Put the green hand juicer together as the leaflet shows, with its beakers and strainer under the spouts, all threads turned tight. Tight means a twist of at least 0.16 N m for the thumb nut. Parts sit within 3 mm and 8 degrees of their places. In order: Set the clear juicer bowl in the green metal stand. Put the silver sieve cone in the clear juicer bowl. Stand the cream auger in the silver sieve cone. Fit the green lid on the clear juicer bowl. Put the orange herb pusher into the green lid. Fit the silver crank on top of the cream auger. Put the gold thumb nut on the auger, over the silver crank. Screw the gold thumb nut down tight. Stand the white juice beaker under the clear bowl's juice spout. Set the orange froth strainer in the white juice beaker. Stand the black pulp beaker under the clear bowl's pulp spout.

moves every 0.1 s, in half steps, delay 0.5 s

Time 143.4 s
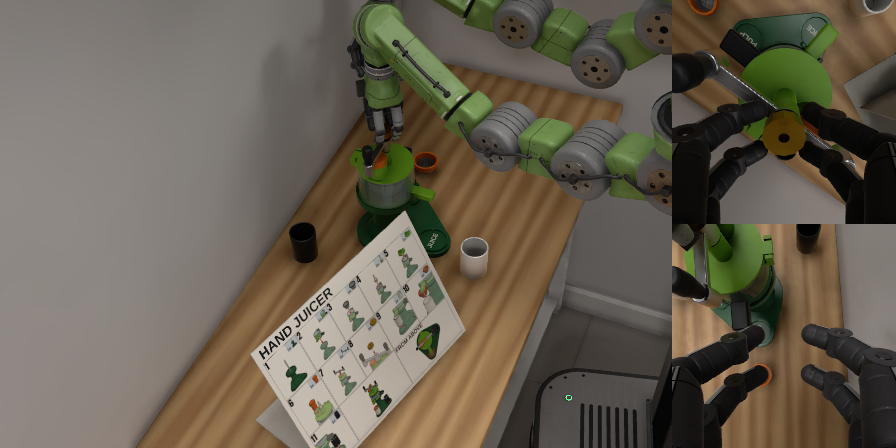C547 R493811643484590459412506548028t519478647i518522646m482522646r482478646e569773630 L497814600500600500542500409025t518521646i518479647m482479646r482521646e551779551

hold
L505498493500496500500
L504496494
hold
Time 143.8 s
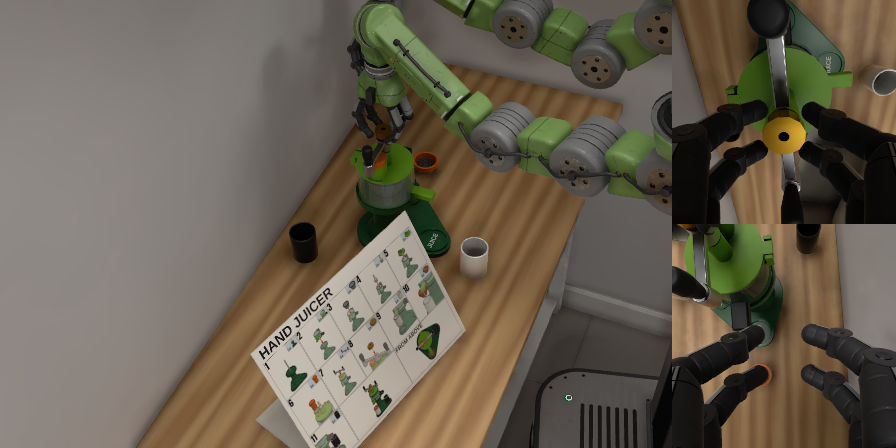C547 R493811643484590459412506548028t519478647i518522646m482522646r482478646e569773630 L497815600499600499594500465025t518521646i518479647m482479646r482521646e551779551

hold
Lt500498500i500503500m500503500r500498500
L506496495500502500500t500496500i500505500m500505500r500496500
L506496495500504500500r500496500
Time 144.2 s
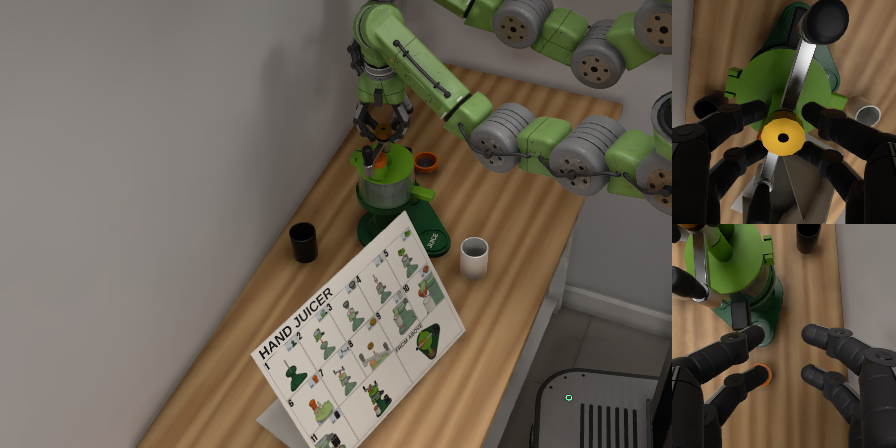C547 R493811643484590459412506548028t519478647i518522646m482522646r482478646e569773630 L497814600500600500599500483025t518521646i518479647m482479646r482521646e551779551

Lt500496500i500504500m500505500r500496500
L505498493500502500500t501500500i500501500m500501500r500499500
L505498493500510500500t500497499i500507498m500506498r500494498
L504498494500548500500t500499500i500501500m500501500r500498500
L504496494500588500500i500504499m500503499r500497499
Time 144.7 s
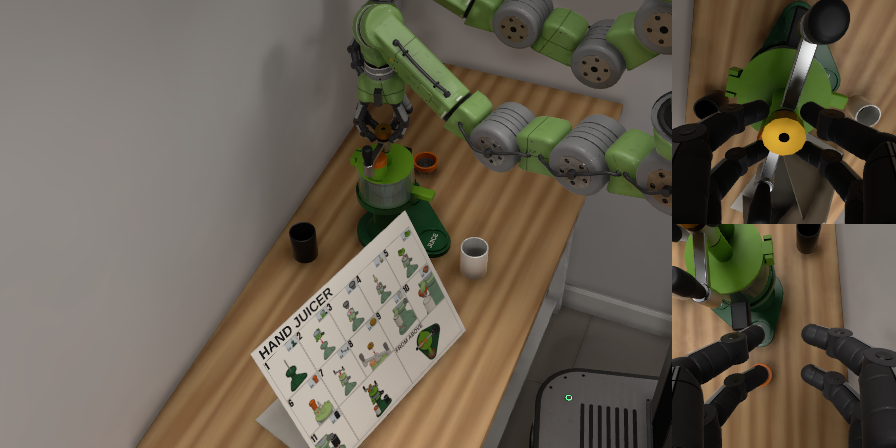C547 R493811643484590459412506548028t519478647i518522646m482522646r482478646e569773630 L497814600500600500598500482019t518518646i518483647m482482647r482518646e551779551

L506496495500608500500t500496498i500509496m500508497r500492497
L506498495500612500500t500492496i500515493m500514494r500486494
L506498495500614500500t500491496i500516493m500513494r500486494
L506496495500614500500t500493498m500512495
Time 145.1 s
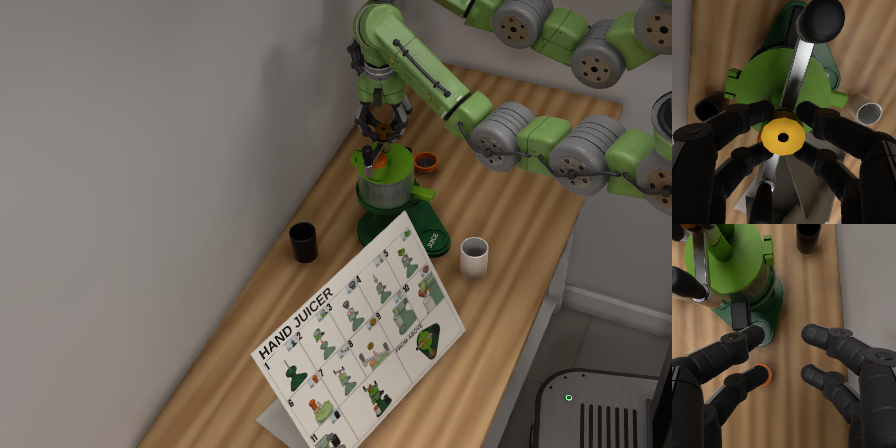C547 R493811643484590459412506548028t519478647i518522646m482522646r482478646e569773630 L497815600500600500597500475014t518515646i518486646m482486646r482514646e551779551

L505496493500612500500
L505494493500612500500r500487495
L505496493500612500500m500510496
L505496493500614500500
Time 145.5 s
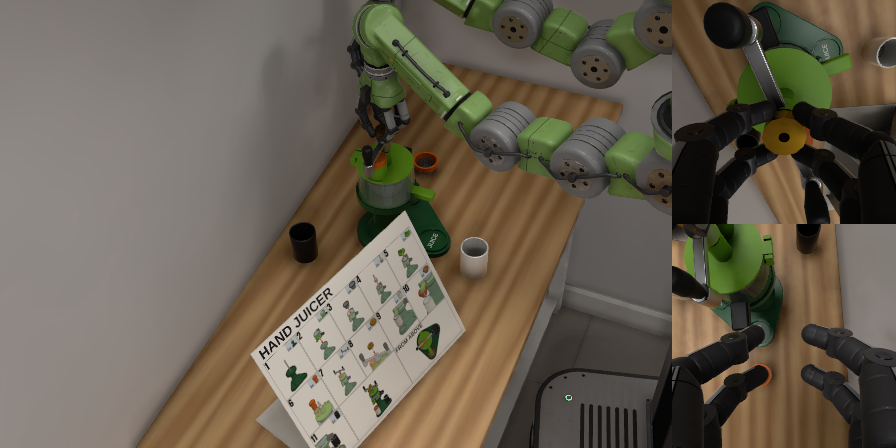C547 R493811643484590459412506548028t519478647i518522646m482522646r482478646e569773630 L496815600500600500551500414010t518513644i518487645m482490645r482513645e551779551

L505496493500614500500
L505496493500612500500
L505496493500612500500
L505496493500612500500r500486494
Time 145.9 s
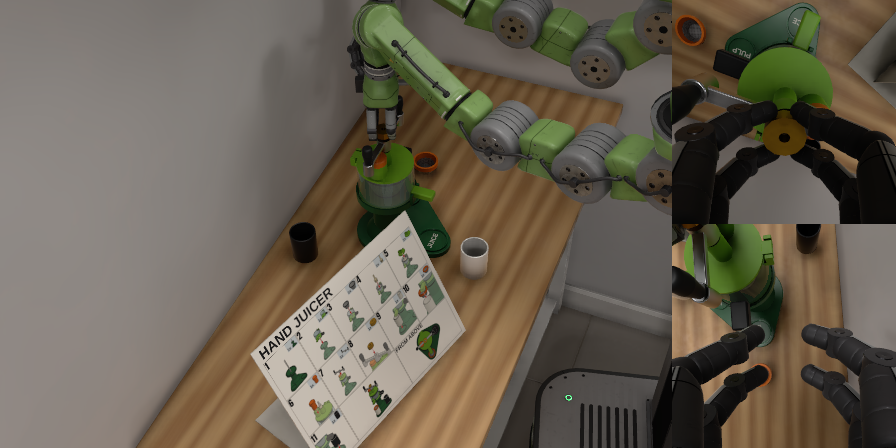C547 R493811643484590459412506548028t519478647i518522646m482522646r482478646e569773630 L497815600500600500472500404009t519512645i518487645m482490645r482513645e551778551

L505496493500614500500
L504496494500614500500
L504496494501612502500
L504496494501612502500
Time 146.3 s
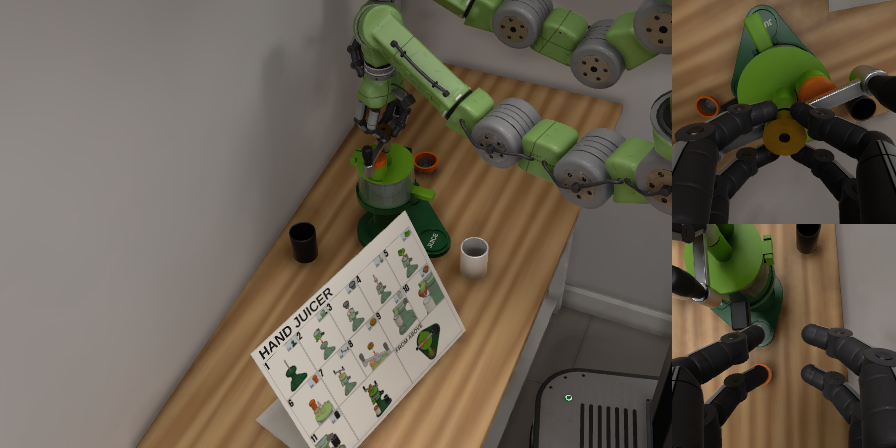C547 R493811643484590459412506548028t519478647i518522646m482522646r482478646e569773630 L497815600500600500406500465008t519512645i518487645m482490645r482513645e552775550

L504496494500612500500
L504496494500614500500
L504496494500614500500
L504496496500612500500i500513495m500508497r500487495
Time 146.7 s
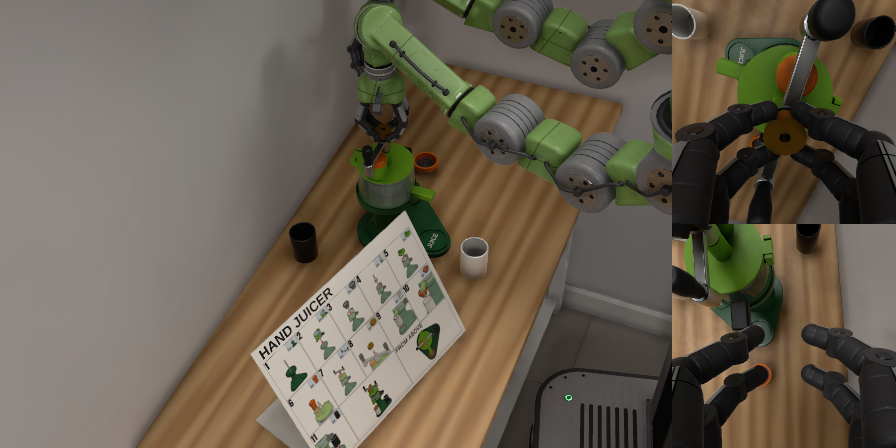C547 R493811643484590459412506548028t519478647i518522646m482522646r482478646e569773630 L497815600500600500407500536008t519512645i518487645m482490645r482513645e553773549

L504496496501612502500
L504496496501614502500e498486501
L504496496500614500500t499495498i500512495m500507497r500490496
L504496496500612500500t499496498m500505498r500492497e495492503
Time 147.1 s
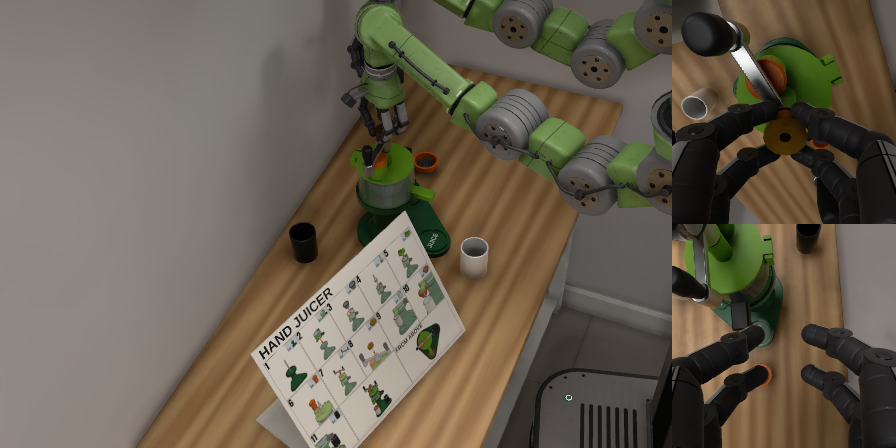C547 R493811643484590459412506548028t519478647i518522646m482522646r482478646e569773630 L497815600500600500463500593008t519512645i518488645m482491645r482513645e554769549

L504496496500612500500i501511496
L505496497500606500500i501510496m501504498r501493497e496494502
L505496497500568500500i501512495m501505498r501492497
Li501512495m501506498r501492497
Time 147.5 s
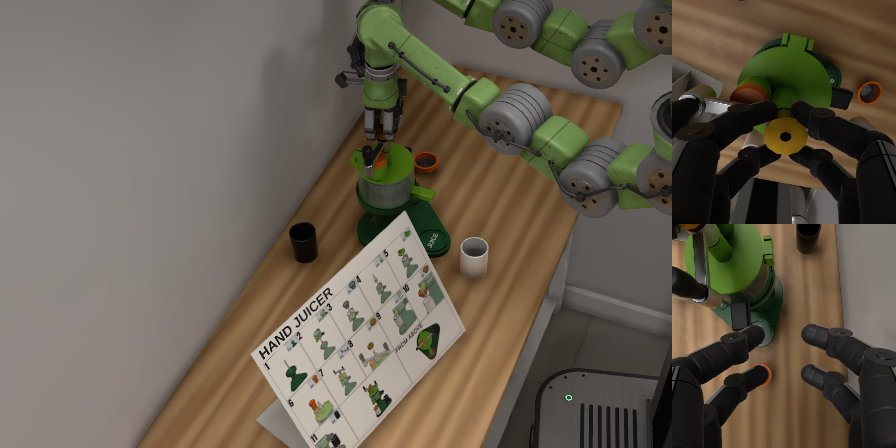C547 R493811643484590459412506548028t519478647i518522646m482522646r482478646e569773630 L497815600499600500543500590009t519512645i518487646m482491645r482511645e554765548

L506496495500504500500i501513494m501507497r501491496
Lt499495498i501513494m501507497r501491496
Li501512495m501506497r501492496
Lt499497499i501509497m501505498r501494498
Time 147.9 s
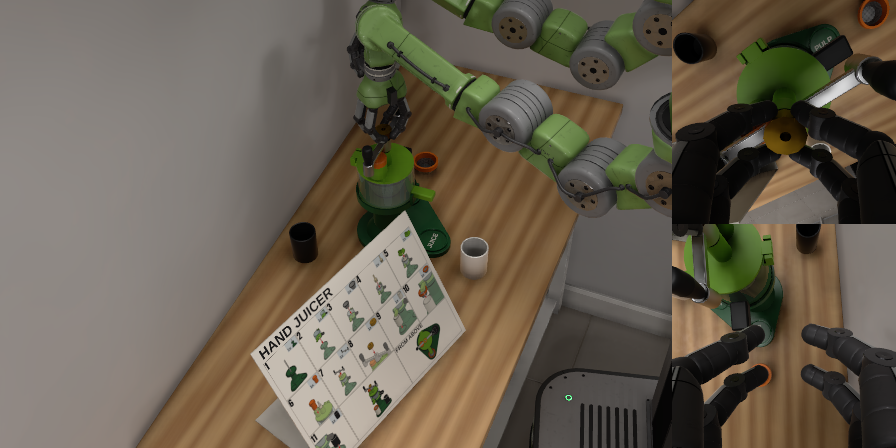C547 R493811643484590459412506548028t519478647i518522646m482522646r482478646e569773630 L497815600500600500594500535009t519512645i518487646m482491645r482511645e554765548

L507496496500498500500t500499499i500503499m500502499r500498499
L507496496500496500500t500501500i500499500m500499500r500501500
Lt500501500m500499500r500501500
L505496497500490500500t500502500i500499500m500498500r500502500
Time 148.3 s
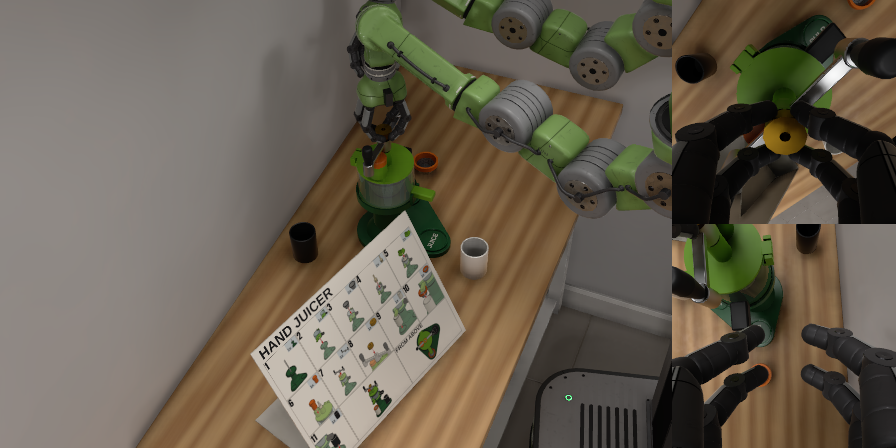C547 R493811643484590459412506548028t519478647i518522646m482522646r482478646e569773630 L496815600500600500595500530009t519512645i518487646m482491645r482511645e554765548

L505496497500452500500t500503500i500499500m500498500r500503500
L505498497500414500500t500504500i500497499m500497499r500505500
L503500496500394500500m500498499
L502500495501390502500t500501500i500497499r500502500
L502498495501390502500i500498500
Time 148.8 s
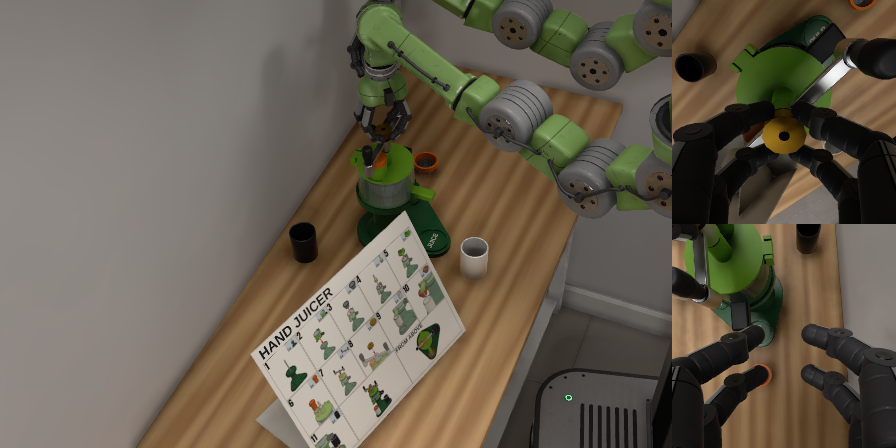C547 R493811643484590459412506548028t519478647i518522646m482522646r482478646e569773630 L497815600500600500594500533013t519514645i518484646m482488645r482512645e554765548

L504498496502392499500m500497501r500501501
L504498496502392499500t499502501i500499501m500496501r500502501
L503498496500390500500m500496501r500503501
L503498496500390500500t499502501m500497501
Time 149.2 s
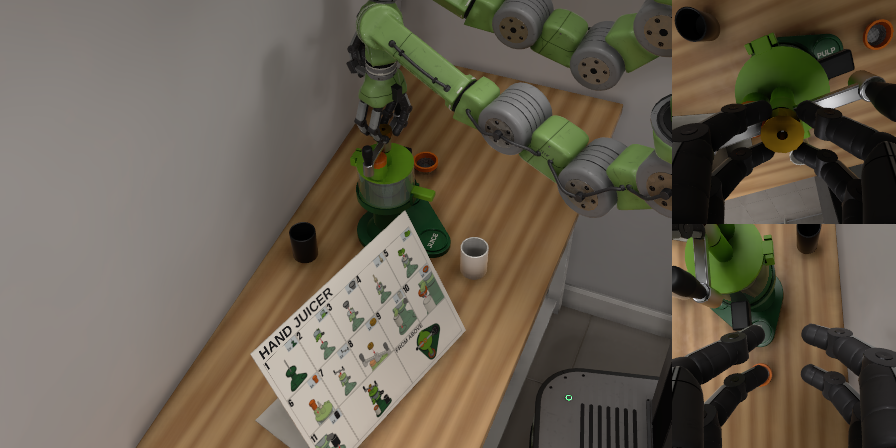C547 R493811643484590459412506548028t519478647i518522646m482522646r482478646e569773630 L497815600500600499559501581019t519517645i518482646m482485645r482517645e554768549

L503498496500392500500
L504500496500392500500
L504498494500392500500t500501500
L504496496500392500500
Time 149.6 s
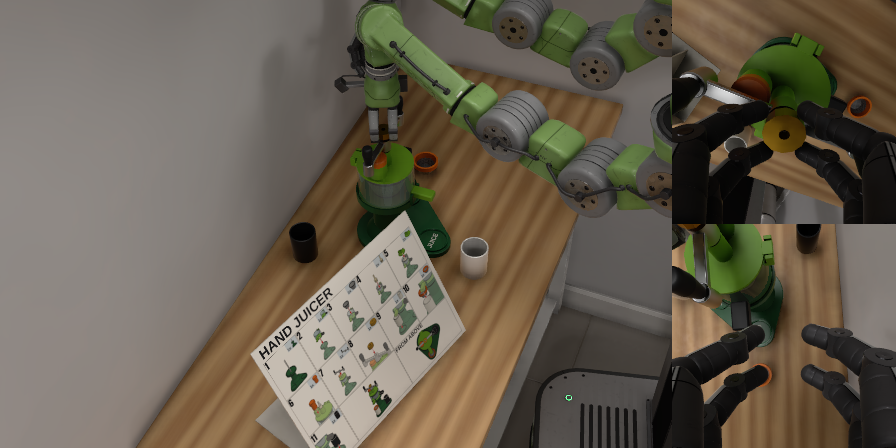C547 R493811643484590459412506548028t519478647i518522646m482522646r482478646e569773630 L497815600500600500483500599022t519518646i518480646m482482645r482518646e553772549

L503496496500390500500
L504498496500390500500
L504498494501392502500
L504498496501392502500
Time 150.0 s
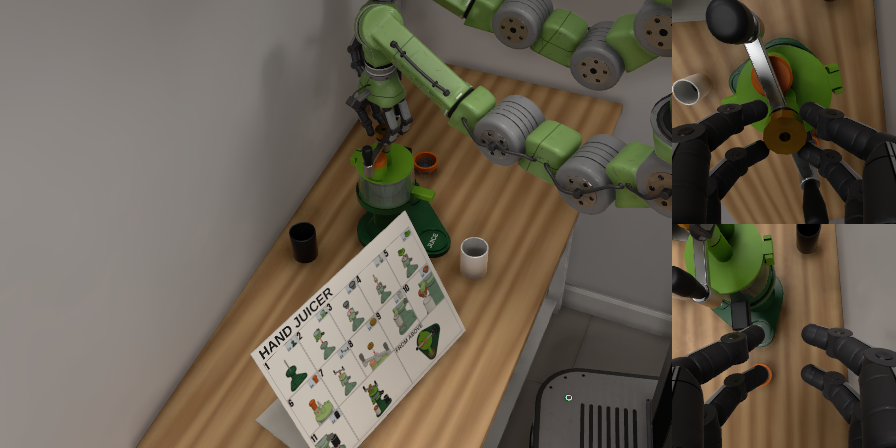C547 R493811643484590459412506548028t519478647i518522646m482522646r482478646e569773630 L497815600500600500418500557024t518519646i518480646m482480646r482520646e552776550

L504498496500390500500
L504498496502392499500
L504498494502392499500
L504496494500392500500
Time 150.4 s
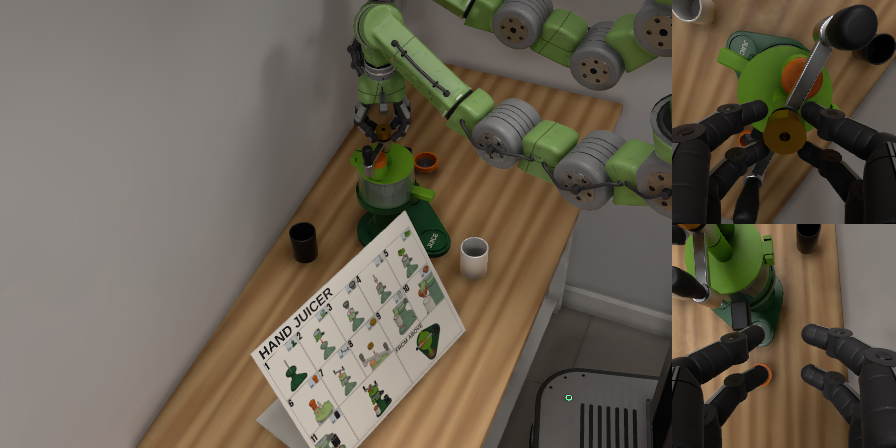C547 R493811643484590459412506548028t519478647i518522646m482522646r482478646e569773630 L497815600500600500402500481024t518520646i518480646m482480646r482520646e552778551

L504496494500390500500
L506498495500390500500
L506498495500390500500
L506496495501392502500
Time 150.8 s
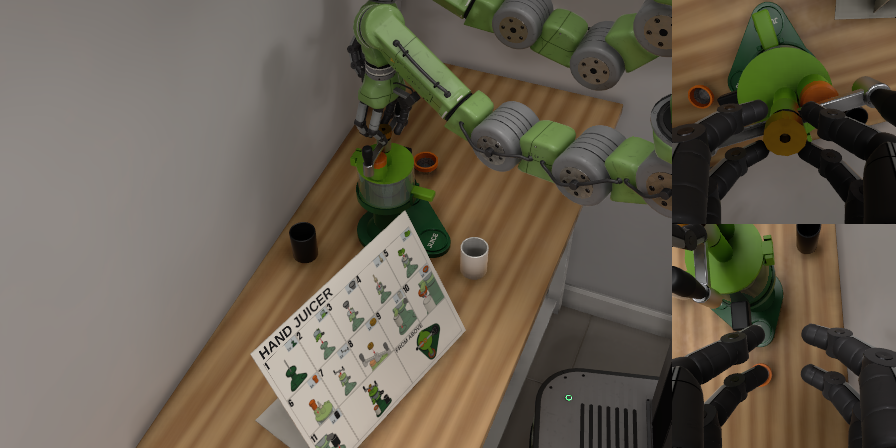C547 R493811643484590459412506548028t519478647i518522646m482522646r482478646e569773630 L497815600500600500445500417024t518520646i518480646m482480646r482520646e551779551

L506496495503392501500
L505496493503392501500
L504498494500398500500
L504498494500434500500
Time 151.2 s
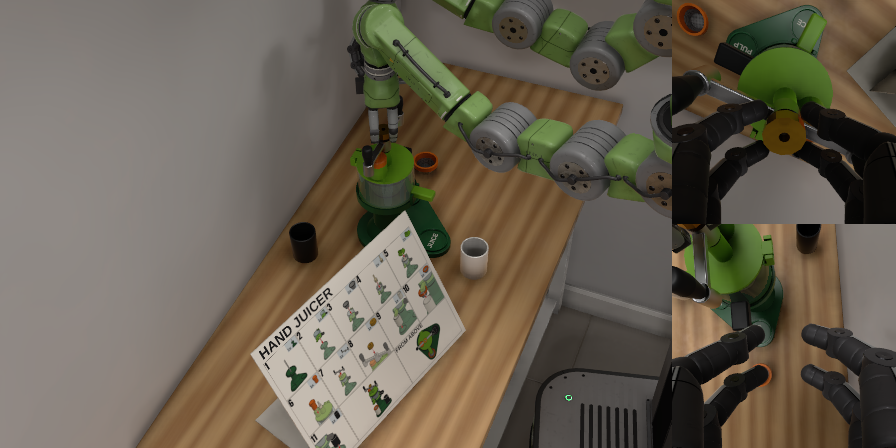C547 R493811643484590459412506548028t519478647i518522646m482522646r482478646e569773630 L497815600500600499522499402024t518520646i518480646m482480646r482520646e551779552

hold
hold
hold
Lt500496500i500505500m500504500r500496500
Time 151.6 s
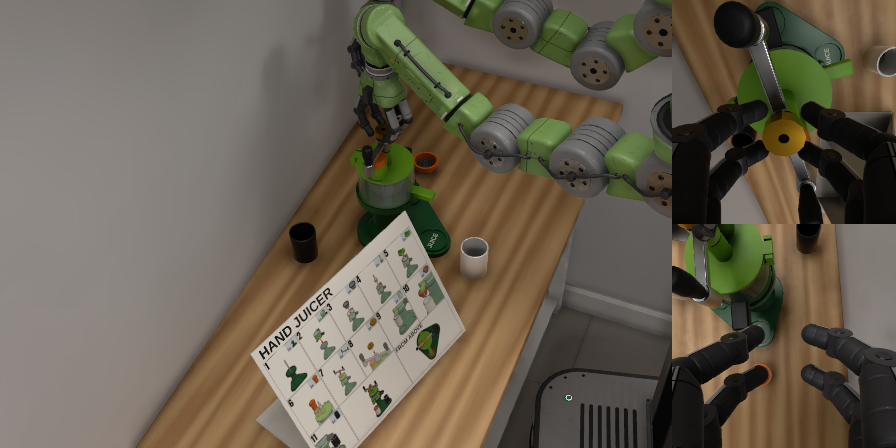C547 R493811643484590459412506548028t519478647i518522646m482522646r482478646e569773630 L497815600499600500589500454024t518520646i518480646m482480646r482520646e551780551

L506496495500502500500
L506496495500504500500i500505500m500504500r500496500
Lt500496500i500505500m500504500r500496500
L505498493500502500500i500505500m500504500r500496500
L505498493500510500500t500496500i500505500m500504500r500499500
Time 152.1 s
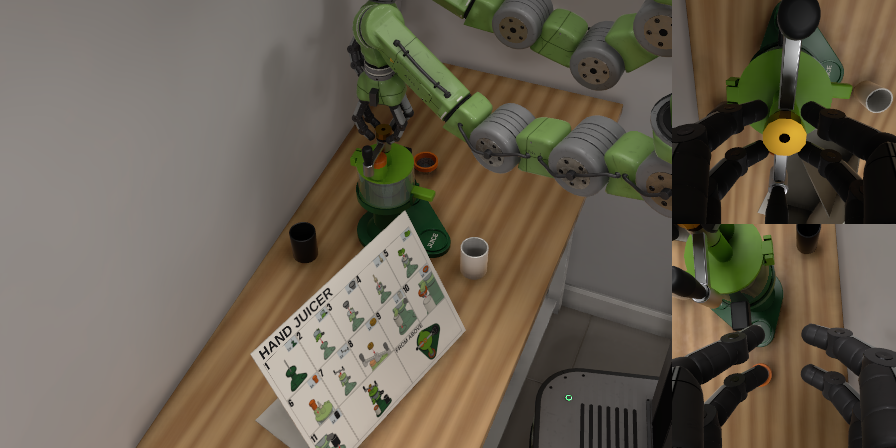C547 R493811643484590459412506548028t519478647i518522646m482522646r482478646e569773630 L497815600499600500593500464024t518520646i518480646m482480646r482520646e551780551

L505498493500544500500t500496501i500500499m500499500r500501500
L505498493500580500500t500499500i500504499m500502499r500497499
L505498493500598500500t500496498i500511496m500508497r500489496
L505498493500602500500t500493495i500517493m500515494r500483493
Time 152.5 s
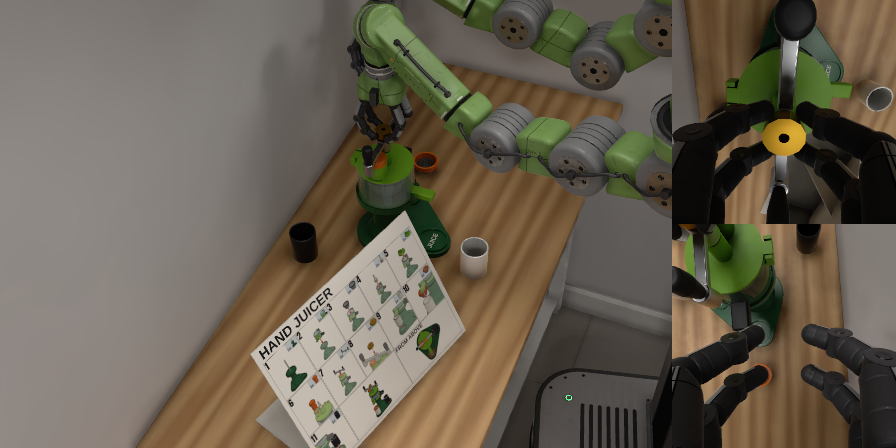C547 R493811643484590459412506548028t519478647i518522646m482522646r482478646e569773630 L497815600500600500593500463013t518515646i518486647m482485646r482515646e551780551

L505498493500604500500t500491495i500517492m500516493r500483493
L504496494500604500500i500516493m500516493r500482493
L504496496500604500500r500483493
L506494495498598501500
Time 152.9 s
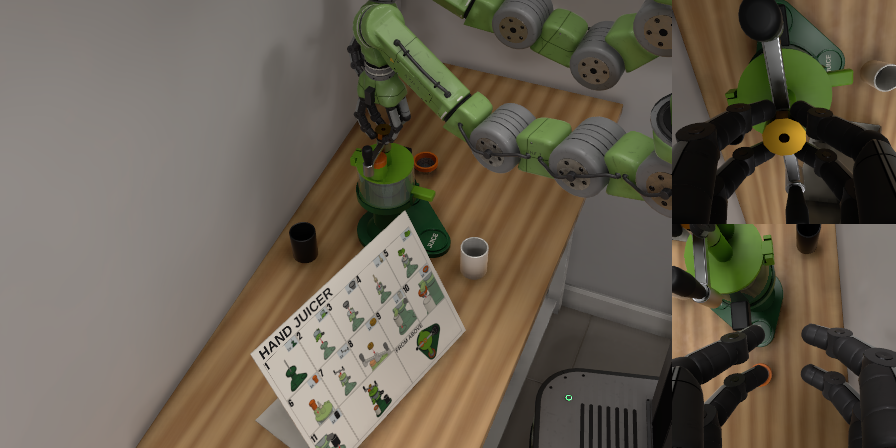C547 R493811643484590459412506548028t519478647i518522646m482522646r482478646e569773630 L497815600500600500571500430010t518512647i518486647m482486646r482516647e551780551

L505494493498574501500
L505496493500550500500
L505494493500538500500t499495498i500512495m500511496r500487495
L505494493500534500500t499496499i500510496m500508497r500490496
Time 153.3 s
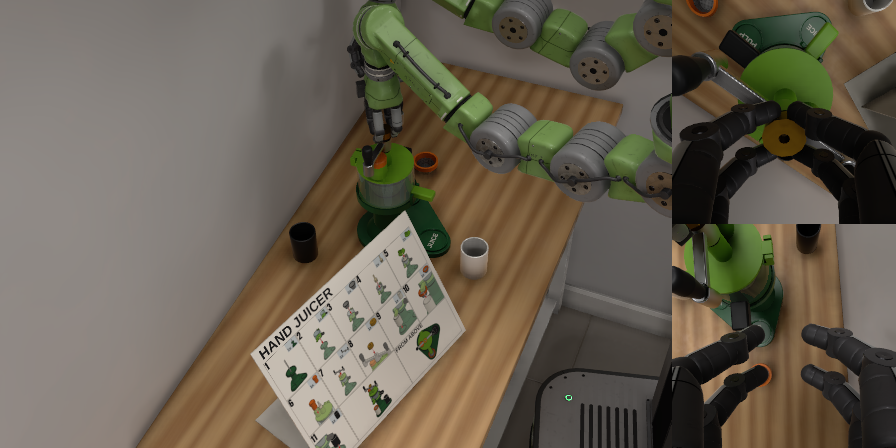C547 R493811643484590459412506548028t519478647i518522646m482522646r482478646e569773630 L497815600500600500503500400003t519509644i518490646m482490645r482512646e551780551

L505496493500534500500t499495498i500512495m500510496r500488495
L505496493500538500500t499496499i500510496m500509497r500489496
L505496493500562500500t499495498i500512495m500510496r500488495
L505496493500586500500t499494498i500513495m500512495r500486495
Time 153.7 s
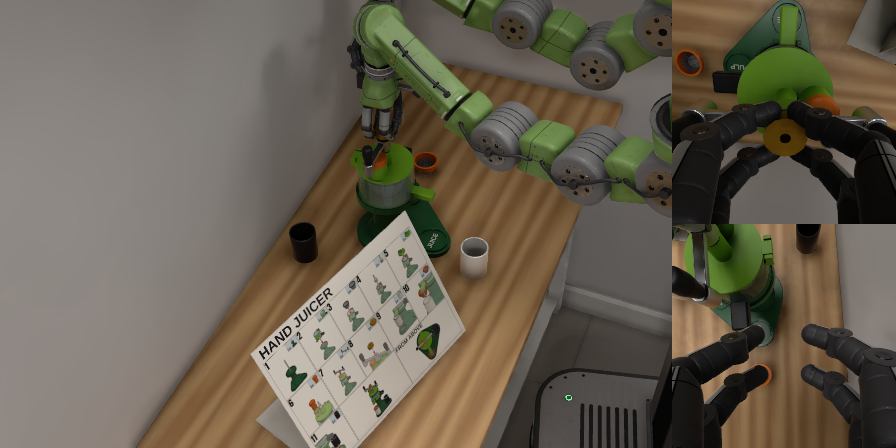C547 R493811643484590459412506548028t519478647i518522646m482522646r482478646e569773630 L497815600500600500455499411003t519509644i518490646m482491645r482512646e551779551

L504496494500600500500t499492497i500515494m500513494r500484494
L504496494500602500500i500516493m500514493r500484493
L504496494500602500500t499492497r500483493
L504496494500600500500i500516493m500515494
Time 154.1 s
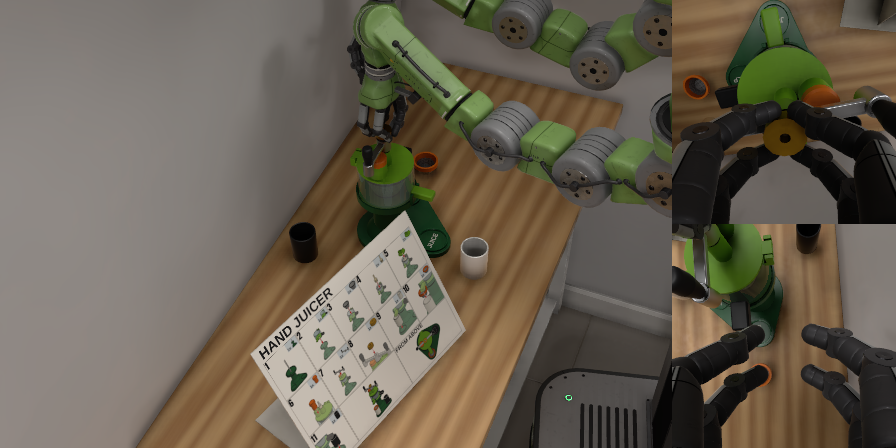C547 R493811643484590459412506548028t519478647i518522646m482522646r482478646e569773630 L497815600500600500432500427004t519510645i518490646m482490646r482512646e551778551

L504496496500582500500
L504496496501560502500
L504496496501538502500t499493497i500514494m500512495r500486494
L504496496500524500500t499494498i500512495m500510496r500488495
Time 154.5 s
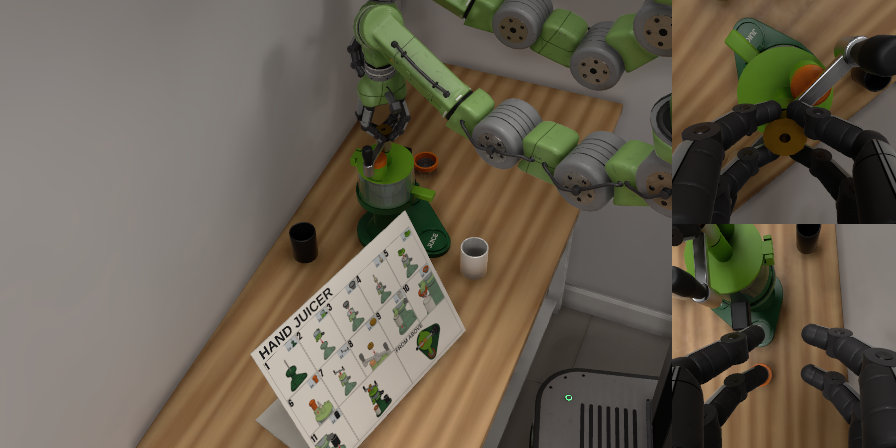C547 R493811643484590459412506548028t519478647i518522646m482522646r482478646e569773630 L497815600500600500401500490003t519509645i518490646m482491645r482512646e552776550

L504496496500516500500
L504496496500516500500
L504496496500516500500r500487495
L504496496500516500500
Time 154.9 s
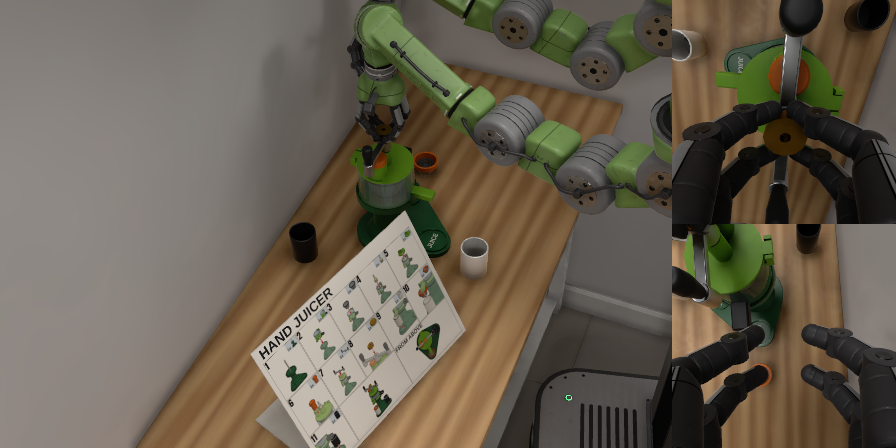C547 R493811643484590459412506548028t519478647i518522646m482522646r482478646e569773630 L497815600499600500411500545003t519509646i518491646m482491646r482512646e553774550

L504498496500516500500
L504498496500516500500
L504496496500516500500
L504498496500516500500
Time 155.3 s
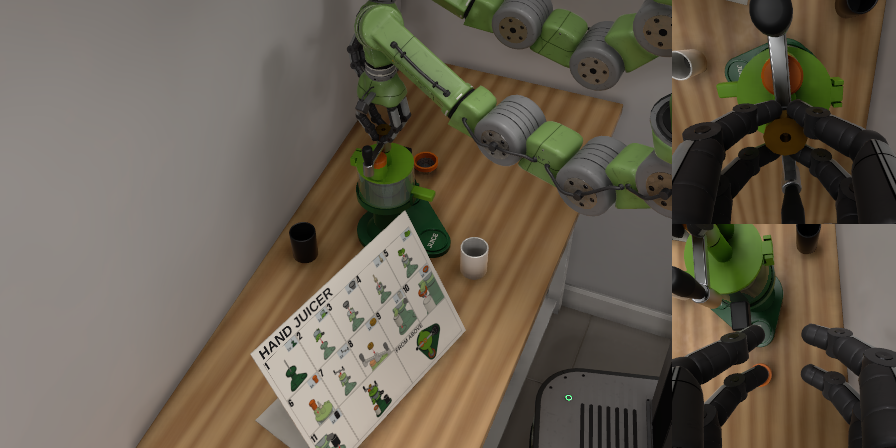C547 R493811643484590459412506548028t519478647i518522646m482522646r482478646e569773630 L497815600500600500416500554003t520509646i518490646m482491646r482512646e553774550

L504498496500516500500
L504496496501518502500
L504496496500530500500
L504496496500542500500
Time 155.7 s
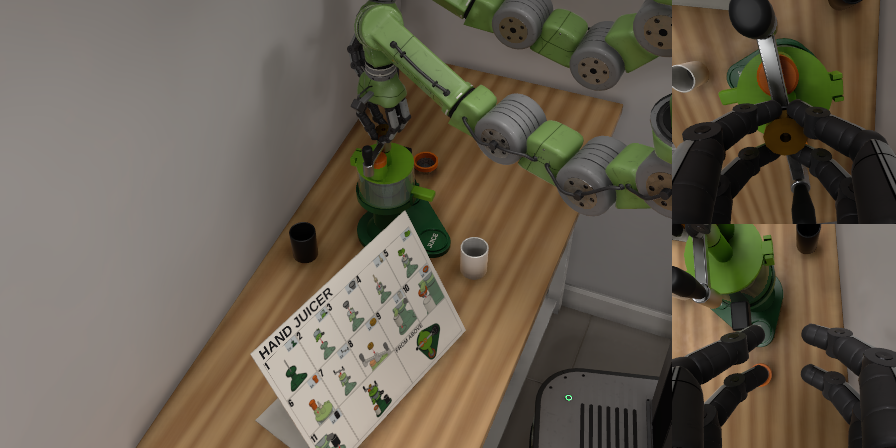C547 R493811643484590459412506548028t519478647i518522646m482522646r482478646e569773630 L497815600500600499423500564003t520509646i518490646m482491646r482512647e553773550

L504498496500546500500t499493497i500514494m500511495r500486494
L504498496500548500500t499492497m500512495r500485494
L504496496500550500500i500515494
L504496496500548500500t499491496i500516493m500513494r500484493
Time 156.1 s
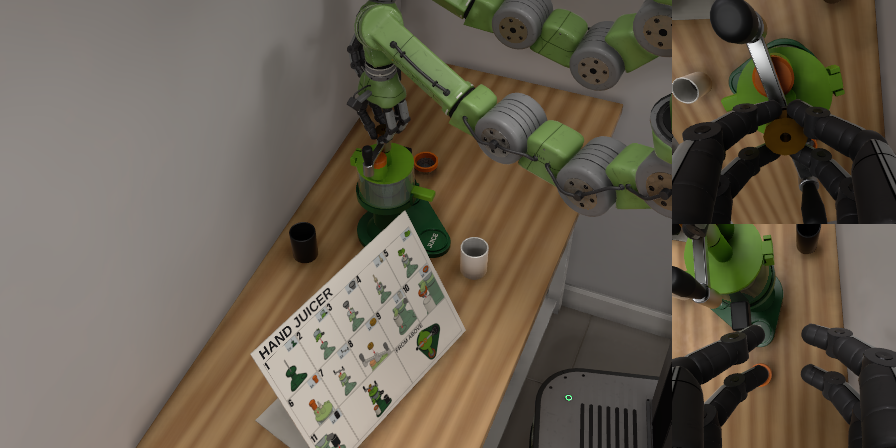C547 R493811643484590459412506548028t519478647i518522646m482522646r482478646e569773630 L497815600499600500432500573003t520509646i518490646m482491646r482512647e553773549

L505498497500548500500t499490495i500518492m500515493r500482492
L505498497500548500500
L504496496500550500500t498491496
L505496497500548500500m500514493
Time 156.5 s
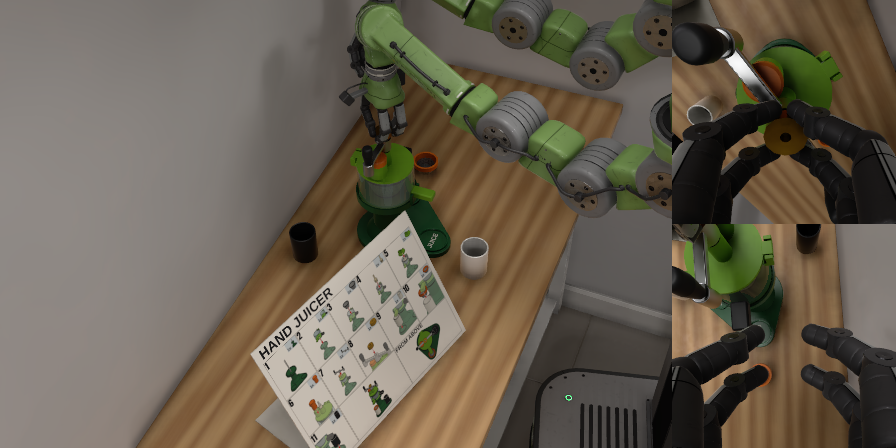C547 R493811643484590459412506548028t519478647i518522646m482522646r482478646e569773630 L497815600500600499465500594003t520509646i518490647m482491646r482512647e553771549

L504496498500536500500
L505496497500524500500
L504498496500500500500
hold
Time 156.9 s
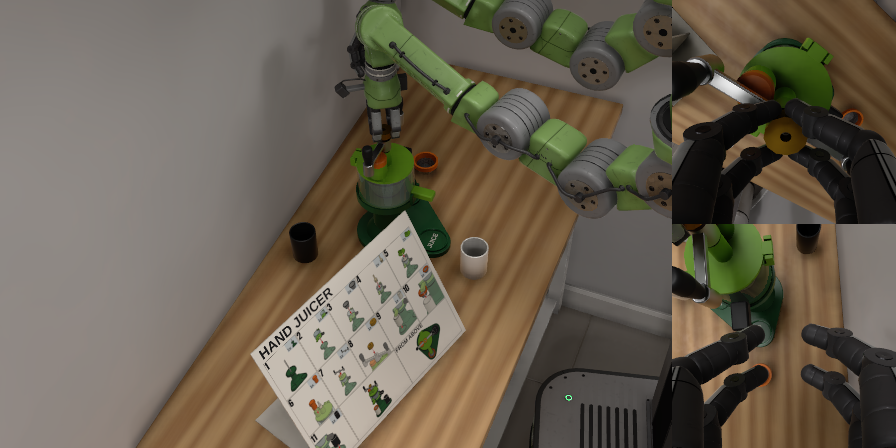C547 R493811643484590459412506548028t519478647i518522646m482522646r482478646e569773630 L497815600499600499500501600001t521507645i518490647m482494645r482510646e554769549

hold
hold
hold
hold
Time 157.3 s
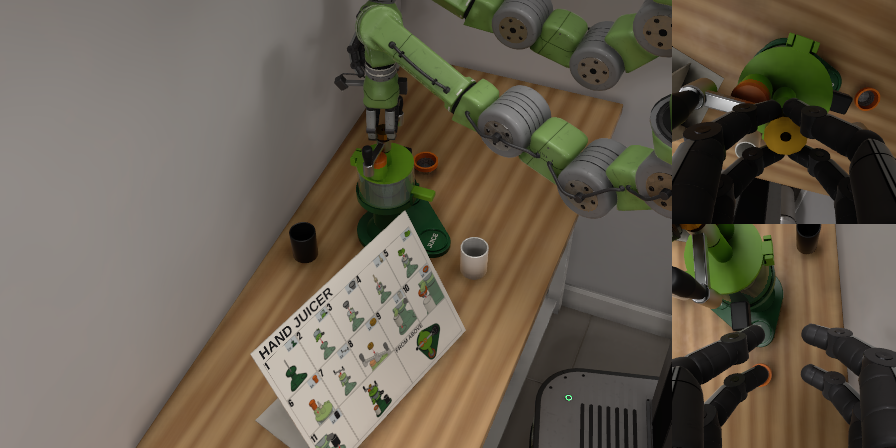C547 R493811643484590459412506548028t519478647i518522646m482522646r482478646e569773630 L497815600499600499517501598000t521506645i518490647m482495645r482510646e554768549

L505498497500504500500
L505498497500520500500
L505498497500532500500
L504498496500526500500
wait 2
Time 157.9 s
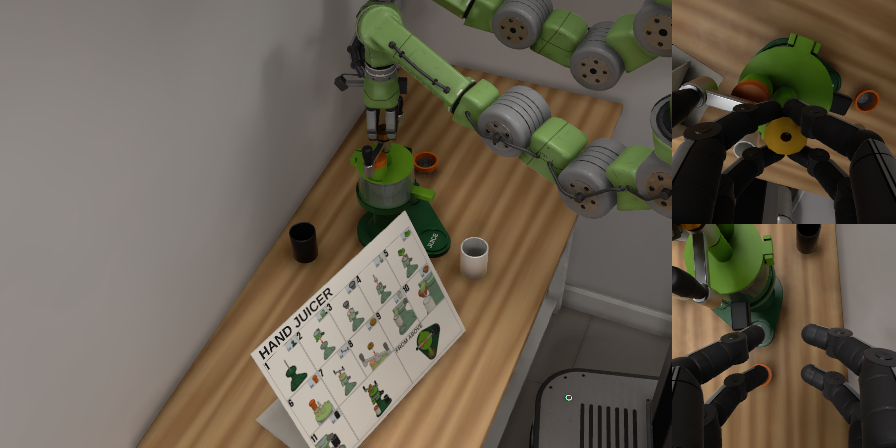C547 R493811643484590459412506548028t519478647i518522646m482522646r482478646e569773630 L497815600499600499514501599000t521507645i518490647m482494645r482510646e554768549

hold
Li500518492m500511494r500484493
Lt498505500i500505497m500499499r500496498
Lt498522503i500480501m500474503r500521502
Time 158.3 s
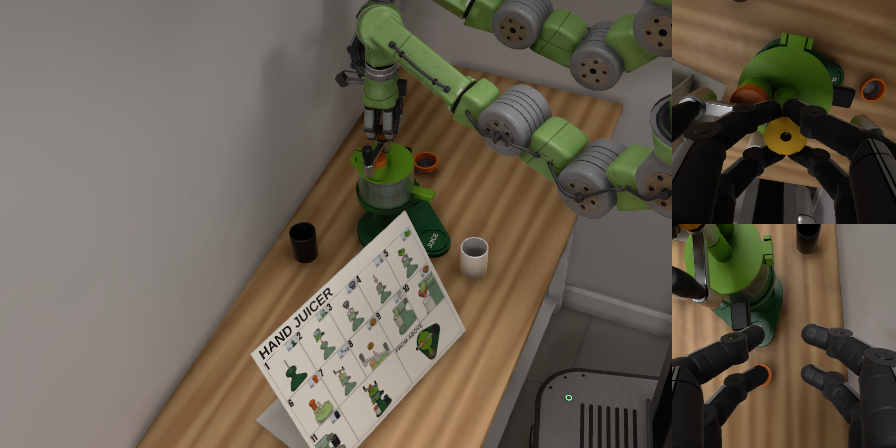C547 R493811643484590459412506548028t519478647i518522646m482522646r482478646e569773630 L497815599499600499529501596000t521506645i518490647m482495645r482510646e554767549

Lt498536503i500463500m500461502r500535501
L505494497t499542501i500461499m500460502r500539499
L503488496t499526499i500475499m500472499r500525499
L503468496t499511499m500487499r500511499
L502450495501502502500t499502500i500497500
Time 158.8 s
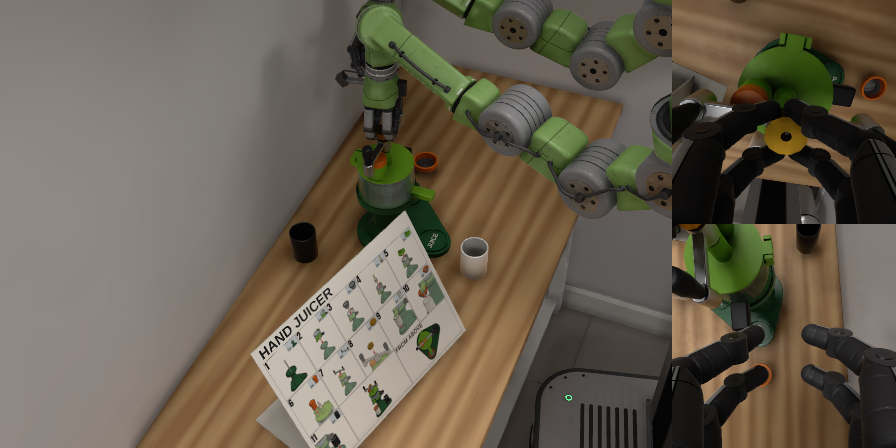C547 R493811643484590459412506548028t519478647i518522646m482522646r482478646e569773630 L497815599499600499529501596020t520518647i518482647m482484646r482519647e554767549

L503446496508506512500
L508460494515510521500t500499500
L529480486516512528500
L550498475516514528500
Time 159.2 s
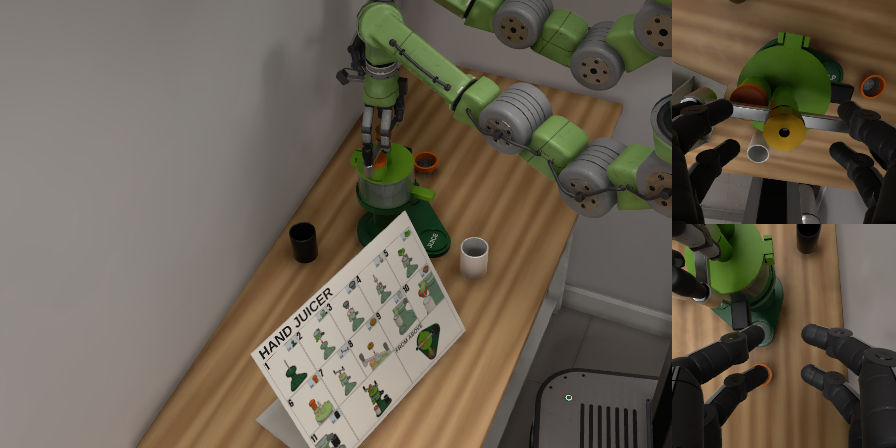C547 R493811643484590459412506548028t519478647i518522646m482522646r482478646e569773630 L497811600499600499530501595085t519551647i518450647m482450647r482550647e554765549

L568526461514512524500
L575548453510510520500
L574566452507508514500
L568574453506506513500
